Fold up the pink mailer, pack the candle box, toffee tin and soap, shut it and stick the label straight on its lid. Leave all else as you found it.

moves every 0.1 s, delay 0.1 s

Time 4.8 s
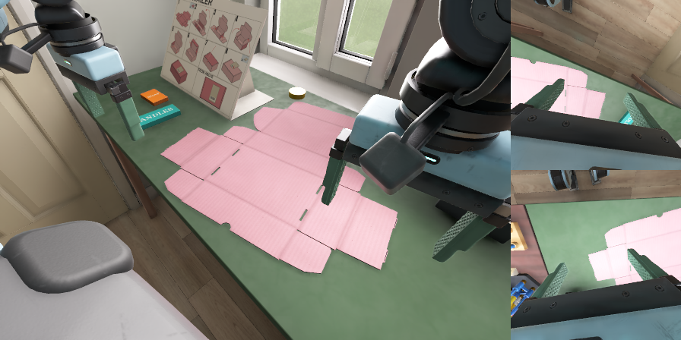C544 R532559289500600500419499558110e591514239 L438563342500600499419501558110e373519301 E536545

hold
R500498500 L500498500
R500494500e500502502 L500494500e500494499
R500487500e499500502 L500488499e499487499
R500482500e498494501 L500482499e499480498
R499478500e497489501 L500478500e500476498
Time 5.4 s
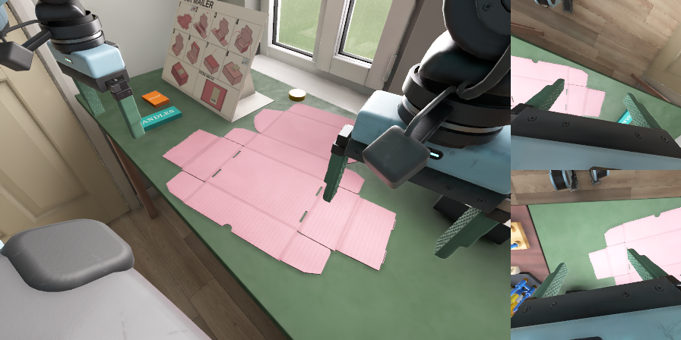C544 R533558290499600500419499558110e592518240 L438563342500600499419501558110e374519302 E536545

R500475500e497487500 L500474500e501474497
R500477500501500499500e497486500 L500477501e500477497
R500482500e498487499 L500482500501500500500e500481498
R500484500e498487499 L500484500e499482498
R500484500e498487499 L500483500e500481499
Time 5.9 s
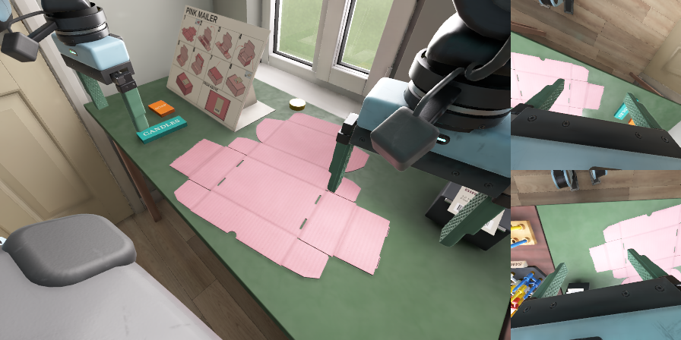C544 R534556292500600501419499558110e592521243 L440561344500600500419500558110e376517303 E536545

R500483500e498485499 L500482500e500479499
R500478500e498482499 L500479500e500476498
R500477500e497481498 L500477500e501475498
R500480500e498483498 L500480500e500478498
R500482500e498484499 L500482500e500479498
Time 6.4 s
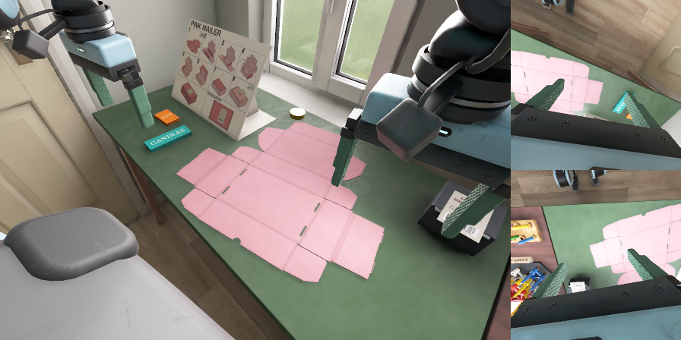C544 R536556295500600501419499558110e592523244 L441561347500600500419500558110e378515304 E536545

R500481500e498484498 L500481501500500499500e500478498
R500481500e498483498 L500480500e500477498
R500478500e497480498 L500479500e500475498
R500478500e497479497 L500478500e501474498
R500480500e497481497 L500480500e501475498
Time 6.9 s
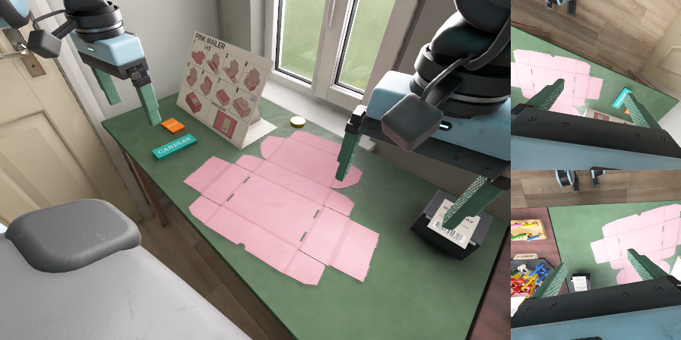C544 R538557298500600501419499558110e593525246 L444562350501600500419501558110e380515306 E536545

R500481500e497482497 L500481500e501475498
R500482500e497482497 L500482500e501475499
R500484500e497483496 L501484500e502473499
R500490500e497487496 L501490500500500501500e502476500
R500498500499500501500 L500497500499500501500e502488501
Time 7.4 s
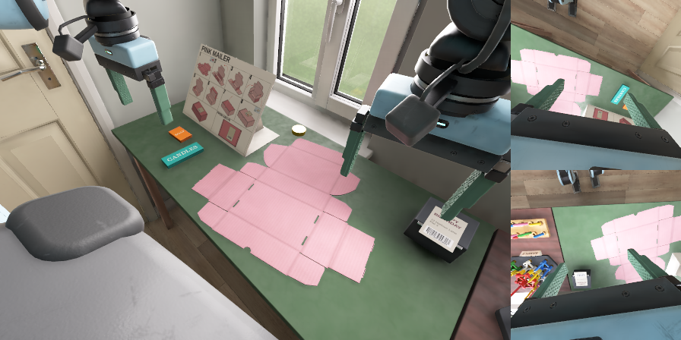C544 R542560302500600501419499558110e595528249 L447565355501600500419501558110e384514310 E536545

R501501501 L500500501
hold
L500497500
hold
hold
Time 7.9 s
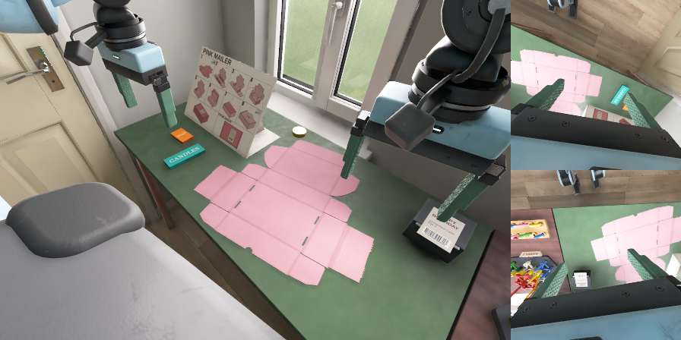C544 R542562303499600500419499558110e595529250 L448567355500600499419501558110e385512311 E536545

B500501500
B501505501
B503510501
B505516502
L499501502 B506520502
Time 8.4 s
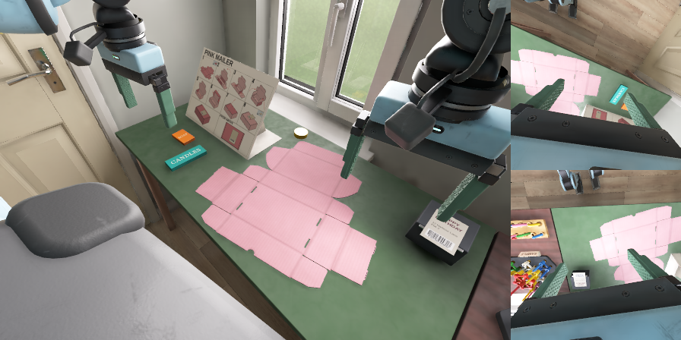C544 R542562303499600501419499558110e595529249 L447566355500600499419500558110e385512311 E536545

B507524503
B508528503
R499500500 B509531503
B509533504
B510536504
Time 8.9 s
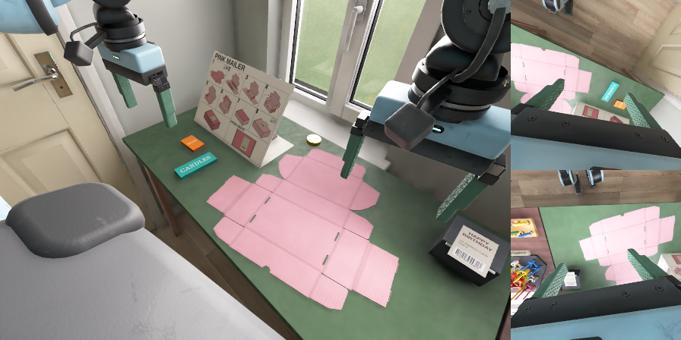C544 R542562303499600501419499558110e596529248 L448567355500600499419500558110e386512310 E536545

B510537504
B510537504
B510536504
B510535504
B510533504
